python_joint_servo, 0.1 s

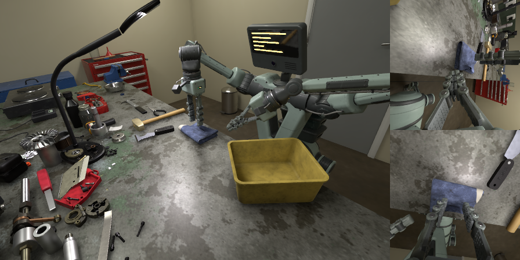R joints 129 27 -106 88 -56 95 -121, 528 -85 970, 0 0 -100, -3 -100 0, 40. L joints -30 124 53 133 -67 32 -78, 453 38 955, 40 -65 -64, 34 -55 76, 0. Torso joints 218. Camera 928 491 1316, -49 -72 -49, -80 60 -8
right.servo_j([2.253, 0.476, -1.850, 1.527, -0.975, 1.660, -2.118])
right.gripper.move(0.040)
left.servo_j([-0.528, 2.170, 0.918, 2.330, -1.162, 0.562, -1.359])
left.gripper.move(0.000)
torso.move(0.218)

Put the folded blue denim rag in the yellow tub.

right.servo_j([2.217, 0.495, -1.862, 1.583, -1.009, 1.609, -2.085])
